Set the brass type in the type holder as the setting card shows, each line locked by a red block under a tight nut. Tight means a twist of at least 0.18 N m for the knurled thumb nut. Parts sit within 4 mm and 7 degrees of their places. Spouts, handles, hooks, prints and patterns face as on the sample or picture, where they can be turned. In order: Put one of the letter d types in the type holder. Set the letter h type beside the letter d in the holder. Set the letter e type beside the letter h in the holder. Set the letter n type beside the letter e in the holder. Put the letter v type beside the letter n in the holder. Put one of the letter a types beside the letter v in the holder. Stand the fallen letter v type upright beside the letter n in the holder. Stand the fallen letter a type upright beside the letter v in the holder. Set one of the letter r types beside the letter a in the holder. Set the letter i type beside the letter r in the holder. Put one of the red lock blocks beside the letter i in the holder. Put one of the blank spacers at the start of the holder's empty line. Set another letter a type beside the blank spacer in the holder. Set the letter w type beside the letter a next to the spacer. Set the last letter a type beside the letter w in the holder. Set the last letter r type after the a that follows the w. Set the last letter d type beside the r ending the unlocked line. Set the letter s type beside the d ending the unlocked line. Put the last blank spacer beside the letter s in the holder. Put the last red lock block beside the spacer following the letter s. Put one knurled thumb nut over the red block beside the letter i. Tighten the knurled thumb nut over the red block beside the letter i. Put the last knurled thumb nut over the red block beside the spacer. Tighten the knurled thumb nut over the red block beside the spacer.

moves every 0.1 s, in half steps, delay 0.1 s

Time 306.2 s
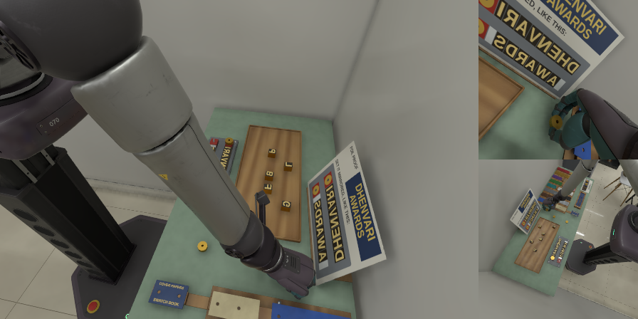C547 R532648296500600500598500482020t515529624i524563625m506564625r490540563l479539557e470514301

R480440539r500500497
R469448566i500497499r500501498l500501498
R457462596t501508498
R450468613t501509498i499496499m500496499r500501498
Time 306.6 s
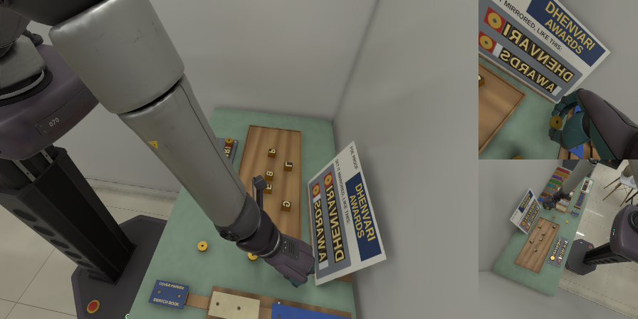C547 R528639303500600500598500482020t515528624i524563625m506564625r490540560l479540554e471503308

R445474622r500501498l500501499
R441476625i499495499l500501498e520460592
R441480625r500501498e519470590
R440482623m500495498e516474593
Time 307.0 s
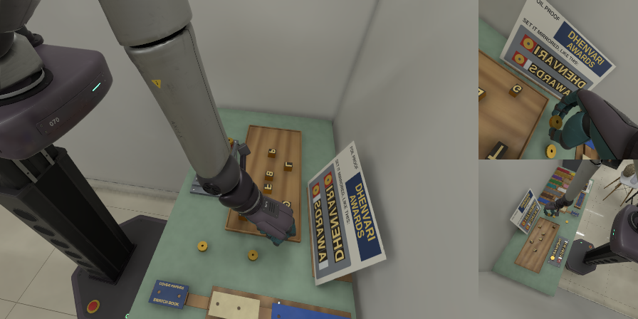C547 R520635323500600500598500482020t515529624i524563625m506564626r490541558l478541552e474496324

R441484625
R440488626500498500500r499501499
R440488626
R441490625
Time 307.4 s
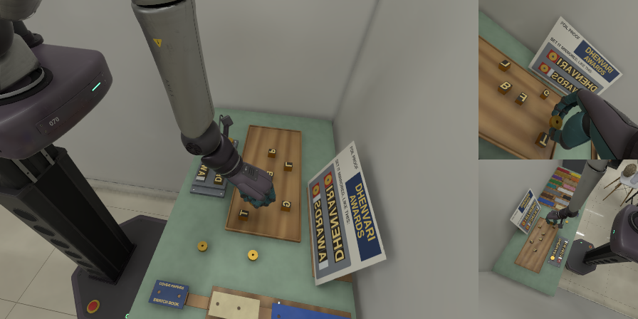C547 R511632343500600500598500482020t515528624i524562625m506564625r490542556l478542551e477493340

R441490625
R441490625
R440492626
R440494626i499496499m500496499
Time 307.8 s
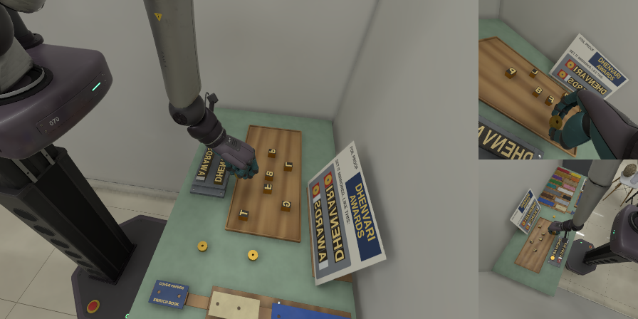C547 R501631364500600500598500482020t515528624i524562625m506564625r489543556l478542551e476492358

R440498626t501507499i499497500m500497499r500500501
R441502625l500500501
R441504625i499496499r500500502l500499501
R443508621e478520587
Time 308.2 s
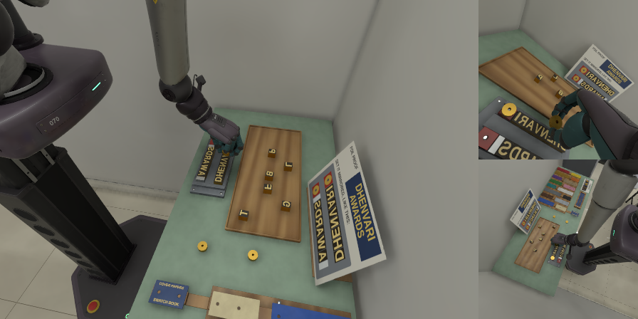C547 R492631385500600500598500482020t515528625i524563626m507564626r490542557l478542552e473493375

R448512607e480526578
R457518589
R468522562
R479524538
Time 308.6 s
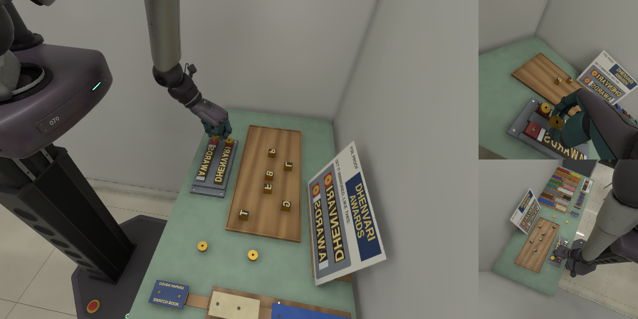C547 R484633402500600500598500482020t515528625i523563626m506564626r490542558l478541552e470498386

R488518517
hold
hold
hold
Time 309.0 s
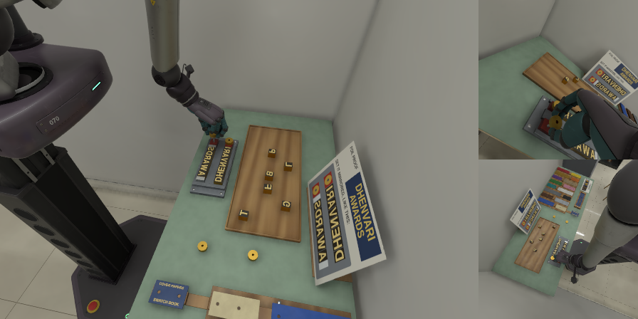C547 R482636406500600500598500482020t515528625i523563626m506564626r490542558l478541552e470500389

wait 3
R499498496
hold
hold
R497498497
hold
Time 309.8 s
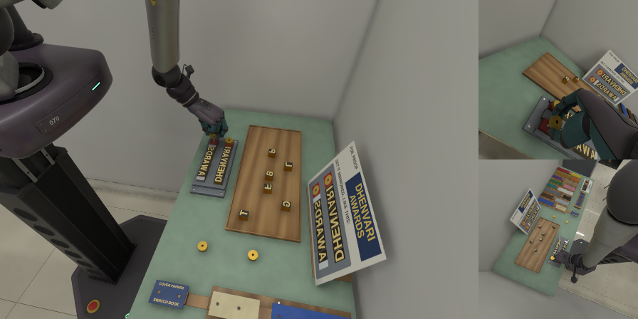C547 R482636405500600500598500482020t515528625i523563626m506564626r490542558l478541552e470500388

hold
R497502500
R497506500498500501500
R496510501497500503500
R497512500
R497514500
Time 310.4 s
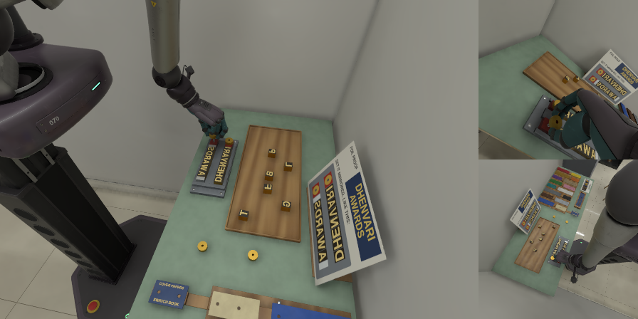C547 R482637405499600499598501482020t515528625i523563626m506564626r490542558l478541552e470501389

R497514500
R497514500
R497514500
R499512498
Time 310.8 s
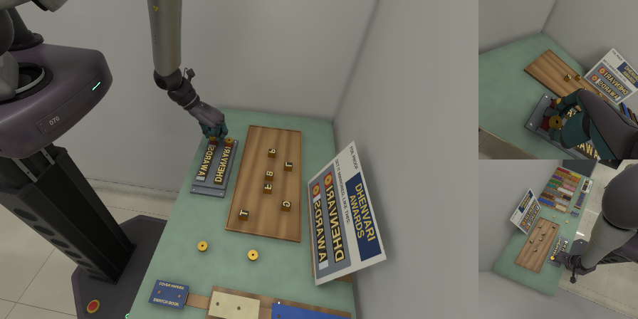C547 R482640405499600498598501482020t515528625i523563626m506564626r490542558l478541552e471504390

hold
hold
hold
R499500498499524498500t502509498i500496499l501500501
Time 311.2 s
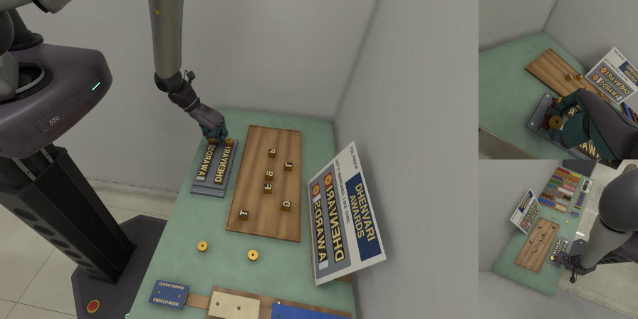C547 R482641405499600499598501482020t515528625i523563626m506564626r490542558l478541552e471505390

R499500498499550498500t502511497i500495499m500495499r500500499l501501500
R499500498500584500500t502513496i499495498m499495498l501501499
R499500498500606500500t501511497i499496499r500501498
R499500498500620500500t501513497l500500499
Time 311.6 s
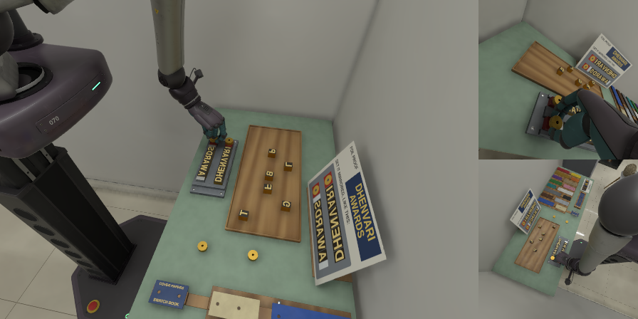C547 R482641406499600499585501447019t515529624i524561625m506563625r490543557l479542552e471507392

R497498500500624500500t502514496i499495499m500495498
R497498500501626502500t502516495m500494497r500500499
R497498500501624502500i499494498
R497498500501610502500t502514496m500493497
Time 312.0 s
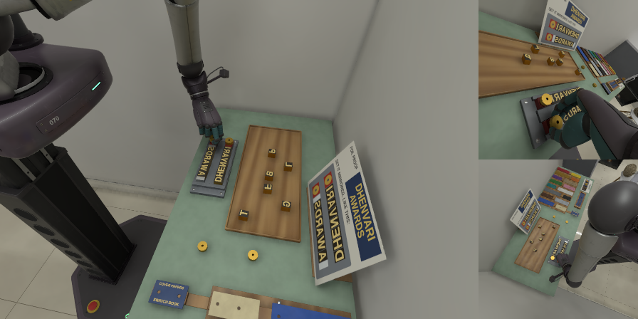C547 R483641406499600500531501405018t514530624i524562626m506564625r490543556l478541551e475513388

R497498500500592500500t502510497i499495498m500494498
R496498498499562498500t501503499i500498499m500498499
R496498498499536496500t500499500i500501500m500501500
Rt500497500i500503500m500503500
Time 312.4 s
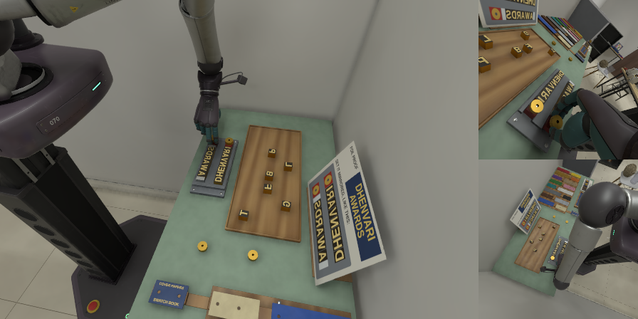C547 R483641405500600500489500401020t515529624i524563625m506565625r490543556l478541551e478517384

R496498498499498498500t500495500i499505500m500505500
R497498497499472498500t500494500i499508500m500505500r500498503l500500503
R499500496499442498500t500497500i500506500m500503500r500497504l500499503
R499500498500410500500i500503500r500498507l501497504
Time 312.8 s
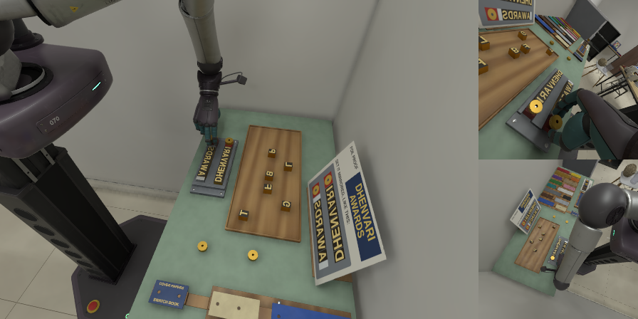C547 R482641405501600500499500400032t514524624i523570626m506571625r490541559l478541553e477516385

R497500500500388500500m500499500l501498505
R497498500500374500500i500499500r500500504l500500503
R497496500500368500500l500501503
R497496500499368498500r500500502l500500502
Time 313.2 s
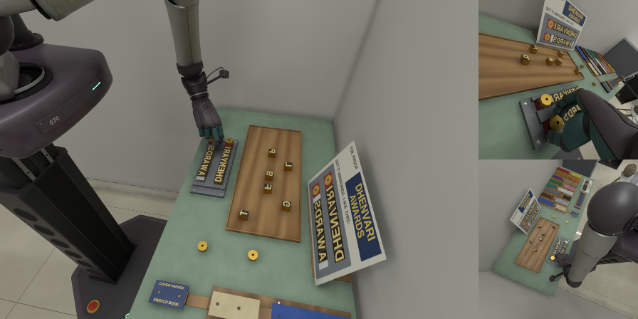C547 R483641405501600500561500421031t514524624i523570625m506570625r490540564l478540558e473510391

R496498498499368498500r500500502
R496498498500368500500
R496498498498366501500
R496498498498366501500e521488452
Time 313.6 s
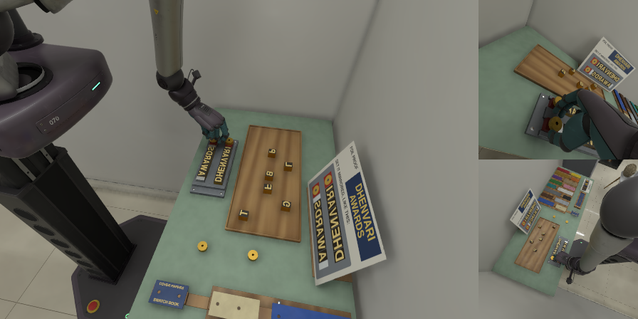C547 R483641405500600500599500484031t514524624i523570625m506570625r490540566l478539559e470505392

R494500499500366500500
R497500500503368500500
R497498500503368500500
R496498498501372502500e544498367
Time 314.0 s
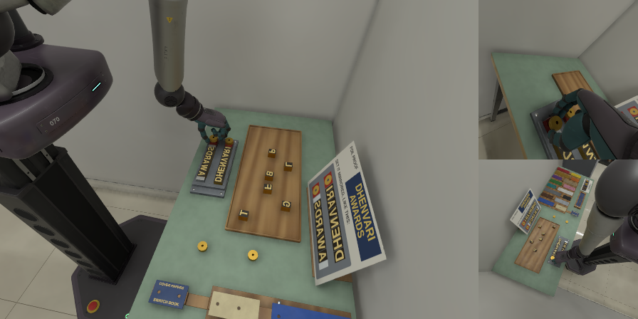C547 R482642406500600499583501556031t515524624i523570625m506570625r490540566l478539559e476504379

R496498498500374500500t500503500i500496500m500496500e547512320
R499498496502388499500t500504500i500495500m500495500
R505496493503402497500i500495500m500495500e530544298
R511496494503434497500t500504500i500494500m500495500e515542344
